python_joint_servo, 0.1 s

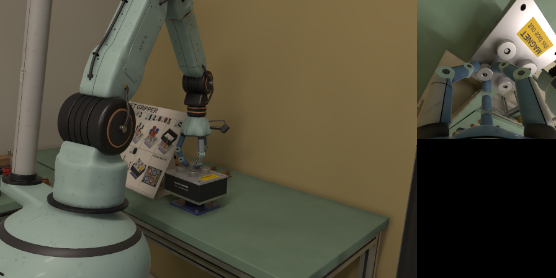R joints -17 18 118 -3 36 -169, 390 125 126, 1 1 -100, -99 -15 -1, 27, tips 0 -22 147, 15 9 147, -22 13 146. Torso joints 268. Base. Camera -478 -728 472, 72 66 -22, 68 -73 5
arm.servo_j([-0.296, 0.314, 2.051, -0.061, 0.631, -2.949])
arm.gripper.move(0.027)
arm.move_thumb(0.000, -0.022, 0.147)
arm.move_index(0.015, 0.009, 0.147)
arm.move_middle(-0.022, 0.013, 0.146)
torso.move(0.268)
base.move(0.000, 0.000, 0.000)

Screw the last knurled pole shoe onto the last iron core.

arm.servo_j([-0.296, 0.315, 2.050, -0.063, 0.631, -2.803])
arm.gripper.move(0.024)
arm.move_thumb(0.000, -0.021, 0.146)
arm.move_index(0.011, 0.006, 0.146)
arm.move_middle(-0.021, 0.013, 0.146)
